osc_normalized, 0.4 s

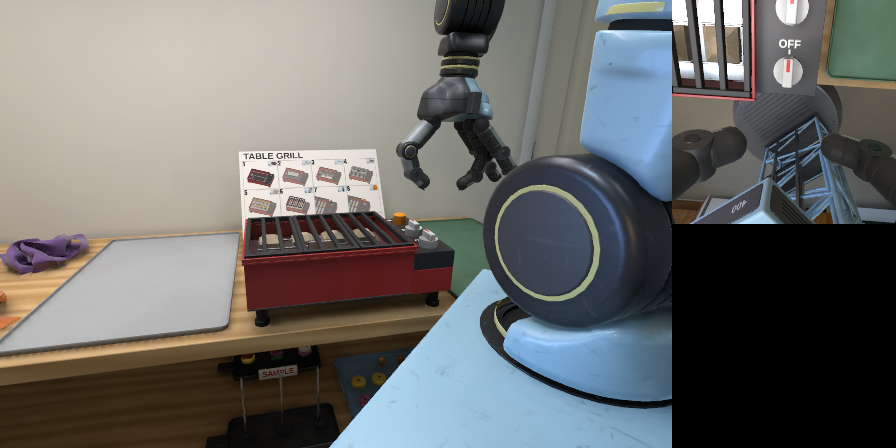R 289 -253 253, 4 3 -100, -65 -76 -5, 55, tips 0 -40 163, 30 125 157, 0 38 165, -30 125 157. Base. Camera 66 360 372, 57 -76 -30, -80 -60 0

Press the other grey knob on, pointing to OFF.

done
